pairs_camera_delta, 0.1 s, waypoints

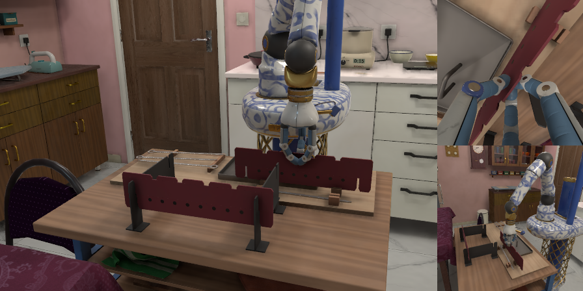R 198 33 1079, 4 95 32, -34 31 -89, 0, tips 0 -8 147, 5 5 145, -5 5 146. Base. Camera 482, -4 -95 -32

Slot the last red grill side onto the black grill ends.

position x=-12 y=-44 z=-17 rotation rx=+0.4 ry=-0.1 rz=+0.6 grip=+30 thumb thumb_x=+0 thumb_y=+26 thumb_z=-18 index index_x=-27 index_y=-17 index_z=-24 middle middle_x=+28 middle_y=-18 middle_z=-26 | base forward=+0 left=+0 turn_left=+0.0
